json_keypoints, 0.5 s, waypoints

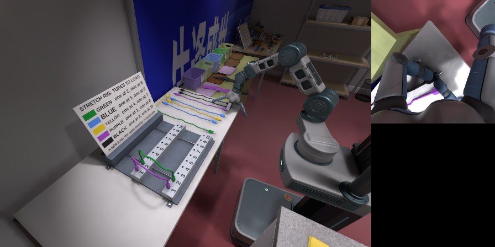R 516 -316 792, 15 -1 -99, 7 100 0, 9, tips 0 -14 127, 123 0 139, 0 14 127, -123 0 139. Base. Camera 384 711 1515, 31 -69 -66, -91 -42 1
{"arm": {"points": [497.7, -314.7, 910.4, 515.3, -329.9, 791.8, 517.2, -301.2, 791.9], "thumb": [0.0, -13.5, 127.1], "index": [123.0, 0.0, 138.9], "middle": [0.0, 14.3, 127.2], "ring": [-123.3, 0.0, 138.8]}, "base": [0.0, 0.0, 0.000]}

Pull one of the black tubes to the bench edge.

{"arm": {"points": [497.8, -314.7, 910.2, 515.7, -325.5, 791.6, 517.0, -305.5, 791.7], "thumb": [0.0, -10.1, 125.1], "index": [110.6, 0.0, 148.3], "middle": [0.0, 9.2, 124.0], "ring": [-111.6, 0.0, 147.7]}}
